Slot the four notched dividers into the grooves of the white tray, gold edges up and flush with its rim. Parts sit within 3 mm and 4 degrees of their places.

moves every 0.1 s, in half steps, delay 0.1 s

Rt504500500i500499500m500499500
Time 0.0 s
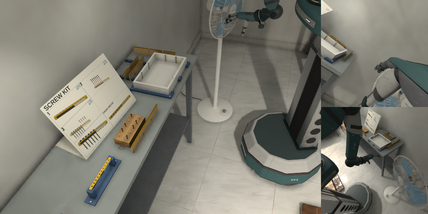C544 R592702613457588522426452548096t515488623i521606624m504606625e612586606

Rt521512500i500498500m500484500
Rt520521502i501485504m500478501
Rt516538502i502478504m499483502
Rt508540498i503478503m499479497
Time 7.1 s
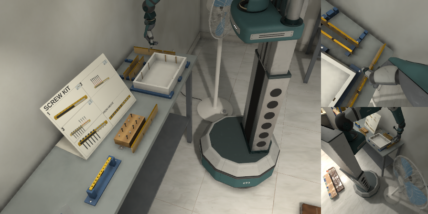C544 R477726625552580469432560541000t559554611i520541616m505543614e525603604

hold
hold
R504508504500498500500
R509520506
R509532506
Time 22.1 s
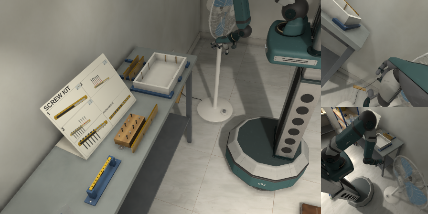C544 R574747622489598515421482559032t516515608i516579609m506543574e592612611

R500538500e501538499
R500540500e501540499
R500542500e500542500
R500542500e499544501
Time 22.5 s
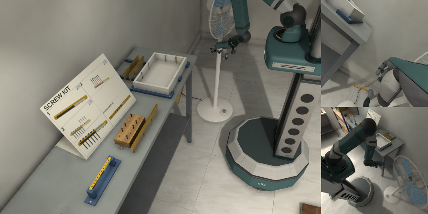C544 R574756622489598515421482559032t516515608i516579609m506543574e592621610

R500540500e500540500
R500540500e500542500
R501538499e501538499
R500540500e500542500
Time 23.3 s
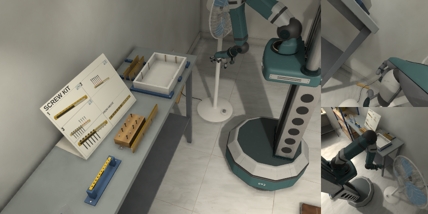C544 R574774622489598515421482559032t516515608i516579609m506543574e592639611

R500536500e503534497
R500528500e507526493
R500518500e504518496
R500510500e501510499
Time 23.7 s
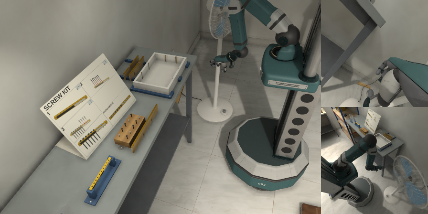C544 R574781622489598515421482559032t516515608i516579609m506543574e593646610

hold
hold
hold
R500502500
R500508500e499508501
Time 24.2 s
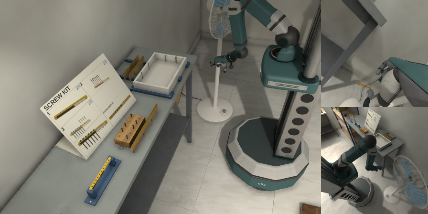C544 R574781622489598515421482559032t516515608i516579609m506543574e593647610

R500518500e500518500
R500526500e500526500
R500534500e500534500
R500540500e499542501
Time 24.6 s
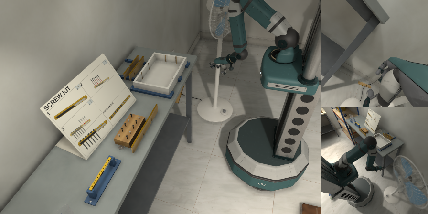C544 R574785622489598515421482559032t516515608i516579609m506543574e593651610

R500548500e496550504
R500548500e496550504
R501544499e499544501
R500542500e500542500
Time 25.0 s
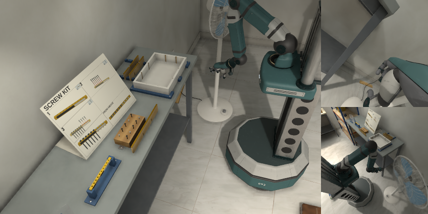C544 R574795622489598515421482559032t516515608i516579609m506543574e592661611

R500542500e500542500
R500542500e500542500
R500542500e500542500
R500540500e501540499
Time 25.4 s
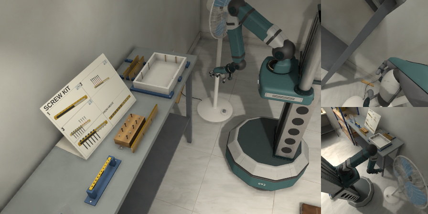C544 R574803622489598515421482559032t516515608i516579609m506543574e592670611

R500542500e501542499
R500542500e500544500
R500542500e500542500
R500542500e500542500
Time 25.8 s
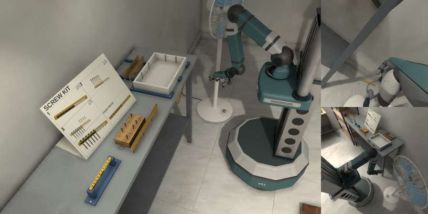C544 R574813622489598515421482559032t516515608i516579609m506543574e592680610

R500544500e499544501
R500542500e499542501
R500538500e500538500
R500536500e501536499
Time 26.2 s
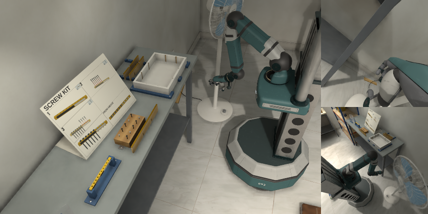C544 R574822622489598515421482559032t516515608i516579609m506543574e592689611

R500540500e500540500
R500542500e500542500
R500542500e500542500
R501540499e501540499
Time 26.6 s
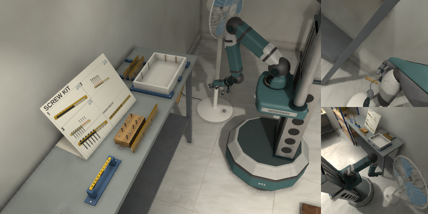C544 R574831622489598515421482559032t516515608i516579609m506543574e592697611

R500542500e500544500
R500540500e500540500
R500540500e500540500
R500540500e500540500
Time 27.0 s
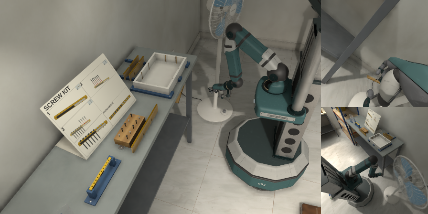C544 R574840622489598515421482559032t516515608i516579609m506543574e592706611

R500540500e500538500
R500536500e503536497
R500528500e506528494
R500520500e504518496
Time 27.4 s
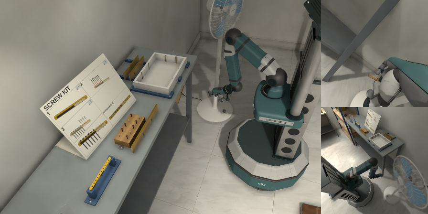C544 R574849622489598515421482559032t516515608i516579609m506543574e592715610

R500512500e501512499
hold
hold
R500502500
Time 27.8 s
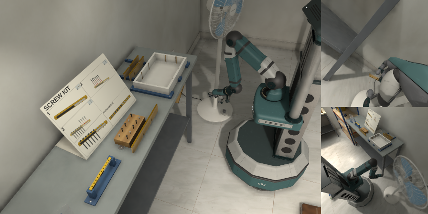C544 R574851622489598515421482559032t516515608i516579609m506543574e593717610

R500506500
R500512500e500512500
R500520500e501520499
R500528500e501528499
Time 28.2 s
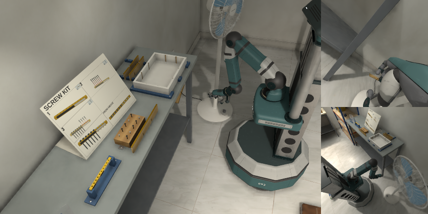C544 R574853622489598515421482559032t516515608i516579609m506543574e593719610

R500534500e500534500
R500542500e499544501
R500550500e496552504
R500552500e496552504
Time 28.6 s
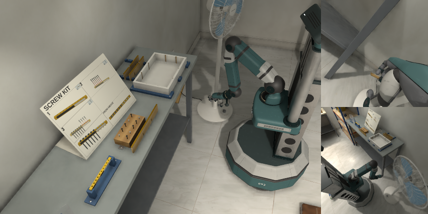C544 R574862622489598515421482559032t516515608i516579609m506543574e592726610

R500548500e497548503
R500542500e499544501
R500538500e500538500
R500540500e500540500
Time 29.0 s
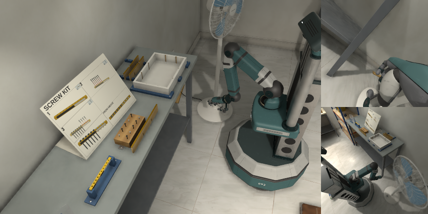C544 R574872622489598515421482559032t516515608i516579609m506543574e592737611

R500538500e501538499
R500540500e500540500
R501540499e500540500
R500542500e500542500
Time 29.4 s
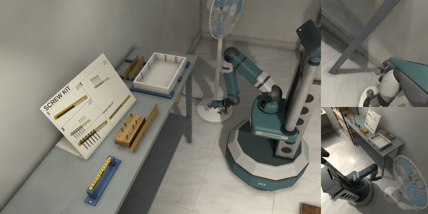C544 R574881622489598515421482559032t516515608i516579609m506543574e592746611

R500540500e501540499
R500542500e500542500
R500540500e500540500
R500540500e500538500
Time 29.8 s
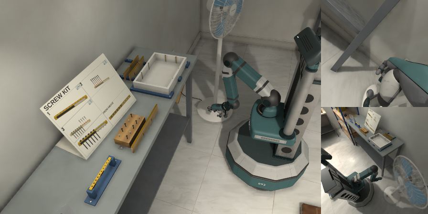C544 R574890622489598515421482559032t516515608i516579609m506543574e592755611

R500540500e500540500
R500540500e500540500
R500540500e500540500
R500542500e500542500
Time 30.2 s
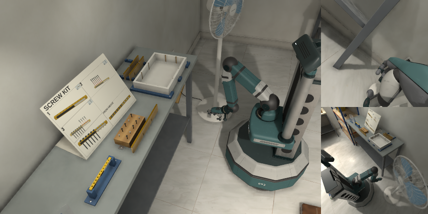C544 R574898622489598515421482559032t516515608i516579609m506543574e592764611

R500540500e500540500
R500540500e500540500
R500540500e500540500
R500540500e500540500
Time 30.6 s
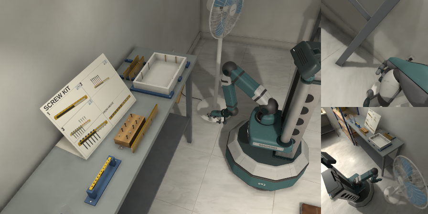C544 R574907622489598515421482559032t516515608i516579609m506543574e592772611

R500538500e500538500
R500538500e500538500
R500540500e500540500
R500536500e503536497
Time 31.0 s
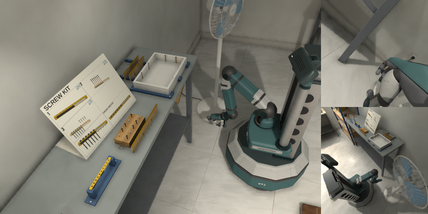C544 R574916622489598515421482559032t516515608i516579609m506543574e592781611

R500528500e506528494
R500520500e504520496
R500512500e501512499
R500506500
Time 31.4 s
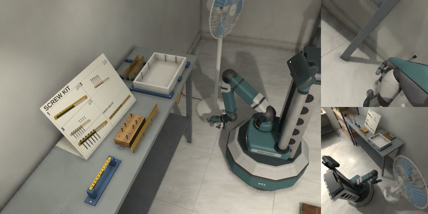C544 R574921622489598515421482559032t516515608i516579609m506543574e593787610

hold
hold
hold
B502500499
B511500493
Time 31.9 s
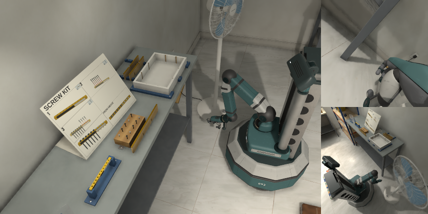C544 R574922622489598515421482559032t516515608i516579609m506543574e593788610

B525500482
B538499467
B549497456
B556496451
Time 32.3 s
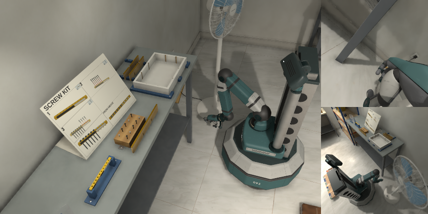C544 R567922627490598516423482562032t516515608i516579609m506543574e585788615

B561496451
R501500501 B559496455
B555496458
R500500500 B547497465
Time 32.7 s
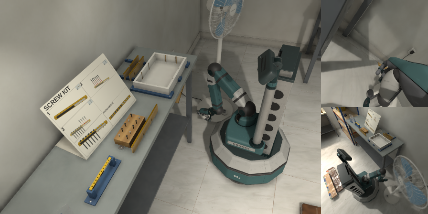C544 R554922648492598517432483571032t516515608i516579609m506543574e570788634

B536497474
B522498484
R499498499
hold
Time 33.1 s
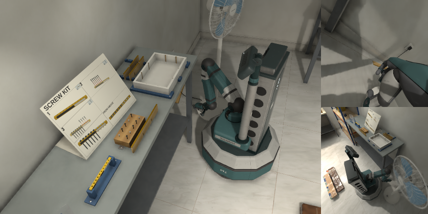C544 R547922663494598517438483577032t516515608i516579609m506543574e562788647

hold
hold
hold
R492500514501498499500t500499501i500501501 B500500500
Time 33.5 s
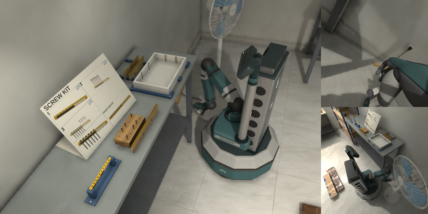C544 R546922663493598517438482577032t516515608i516579609m506543574e561788647

R481502531503496494500
R469504551503492491500
R458506571506490489500
R446506592507486487500
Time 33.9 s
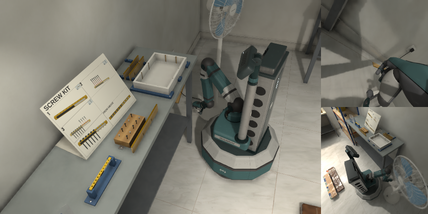C544 R543922669496598518435484574033t516514609i516580610m506543574e562787647

R439508605508484486500
R435508610510484484500
R433508611508484483500
R433508611507484484500
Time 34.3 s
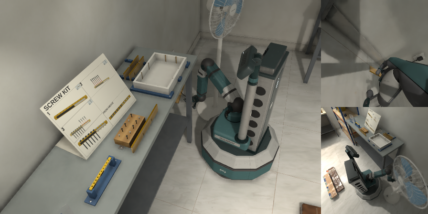C544 R530924691505597524426487566033t516514609i516580610m506543574e561790648

R435512610508484486500
R436522608508484486500
R437536604508484486500
R442556597510484487500
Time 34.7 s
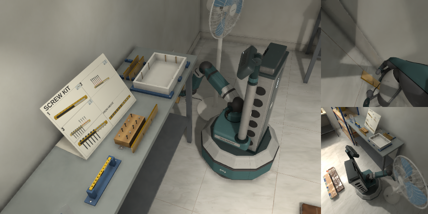C544 R516927716513594530417494555033t516514609i516580610m506543574e559800653

R447570585508486489500
R458570565506490491500
R469560546506492494500
R480544528
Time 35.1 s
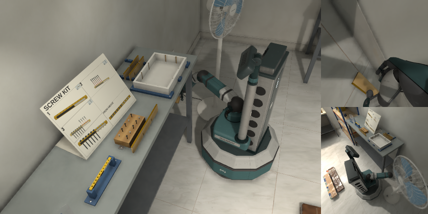C544 R505940734518592535411500546033t516514609i516580610m506544574e556824657

R489528517503498500500
R494514509503498500500
hold
hold
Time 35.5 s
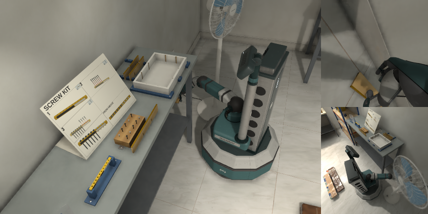C544 R502947739519591538410501544033t516514609i516580610m506544574e556836658

hold
hold
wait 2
R500506500
R503514500
